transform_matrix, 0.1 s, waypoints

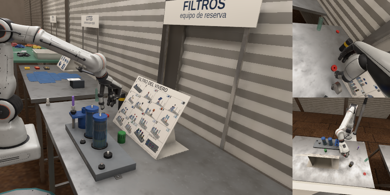R 547 -58 83, -1 0 -100, 86 51 -1, 50, tips 21 31 177, 34 102 178, 9 102 178, -14 57 94, -30 55 85. Base. Camera 83 -1154 507, 53 79 -29, 84 -53 9
matrix: -0.508 0.861 -0.015 0.547 0.861 0.508 0.000 -0.058 0.008 -0.013 -1.000 0.083; gripper: 0.050; thumb: 0.021 0.031 0.177; index: 0.034 0.102 0.178; middle: 0.009 0.102 0.178; ring: -0.014 0.057 0.094; little: -0.030 0.055 0.085
base: 0.000 0.000 0.000

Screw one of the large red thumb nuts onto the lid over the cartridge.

matrix: -0.515 0.857 -0.004 0.547 0.857 0.515 0.003 -0.057 0.005 -0.001 -1.000 0.061; index: 0.033 0.102 0.178; ring: -0.014 0.057 0.093; little: -0.030 0.056 0.085
base: 0.000 0.001 0.000
